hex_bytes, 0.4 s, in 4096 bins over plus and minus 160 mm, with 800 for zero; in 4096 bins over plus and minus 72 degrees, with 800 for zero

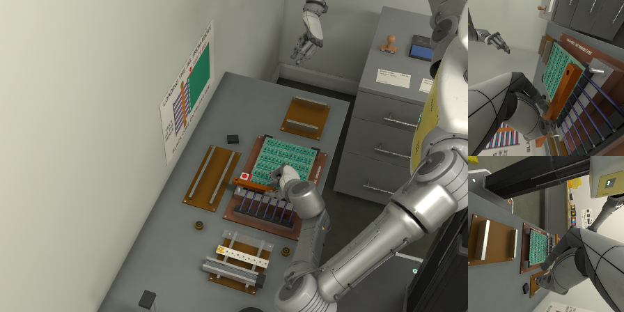R 227 1254 1464, -58 76 -27, 43 0 -90, 3, tips 16 37 135, 17 65 136, 7 47 80, -11 43 71. L 127 1363 1004, -60 76 24, -32 5 -95, 4, tips 16 -36 134, 18 -64 135, 7 -49 68, -11 -47 60. Base. Camera 1465, 1 77 64, 100 -1 0

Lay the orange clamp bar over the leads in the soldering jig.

800800800800800800F868008008008008008008008008008008008008787E083A81D7FC818FFF800800800800800800800800800800800800800800800
